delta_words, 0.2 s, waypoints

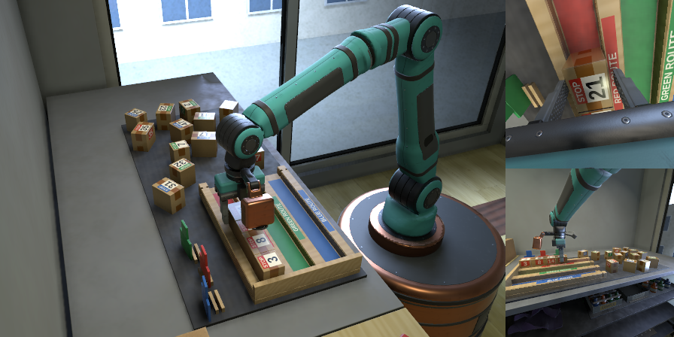R -27 778 944, 0 100 0, 93 0 37, 66. Camera 852, 0 56 83, 100 0 0

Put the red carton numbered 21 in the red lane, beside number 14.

R up 2 tipaway 0
